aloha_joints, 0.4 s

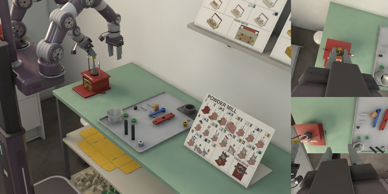R joints -12 35 17 84 0 43 1, 504 -97 1142, 1 0 -100, 19 -98 0, 53. L joints -15 22 43 102 28 -21 -12, 485 113 1077, 54 3 -84, 4 -100 0, 21. Torso joints 914. Base. Camera -820 -1988 2276, 54 66 -52, 77 -63 0
[-0.265, 0.377, 0.756, 1.779, 0.487, -0.366, -0.202, 0.23, -0.203, 0.603, 0.304, 1.470, 0.002, 0.754, 0.014, 0.57, 0.914, 0.000, 0.000, 0.000]

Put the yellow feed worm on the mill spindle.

[-0.265, 0.403, 0.774, 1.754, 0.465, -0.383, -0.178, 0.00, -0.203, 0.603, 0.305, 1.470, 0.002, 0.754, 0.014, 0.57, 0.914, 0.000, 0.000, 0.000]
